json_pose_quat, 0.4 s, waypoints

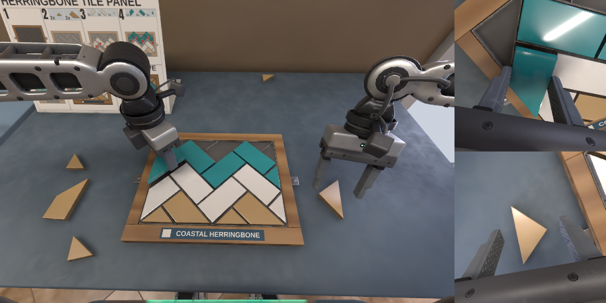R 290 -225 55, -40 9 -91, 22 98 0, 71. L 368 141 51, 0 0 -100, -72 -69 0, 47. Base. Head 0 53. Camera 114 -1 405, 61 0 -80, 0 -100 0
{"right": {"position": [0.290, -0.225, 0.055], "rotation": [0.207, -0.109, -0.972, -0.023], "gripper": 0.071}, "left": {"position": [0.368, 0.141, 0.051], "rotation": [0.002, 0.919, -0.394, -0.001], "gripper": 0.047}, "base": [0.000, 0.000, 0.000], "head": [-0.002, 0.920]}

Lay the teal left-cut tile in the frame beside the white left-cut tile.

{"right": {"position": [0.290, -0.224, 0.052]}, "left": {"position": [0.368, 0.142, 0.049], "rotation": [0.003, 0.919, -0.394, -0.001], "gripper": 0.037}}
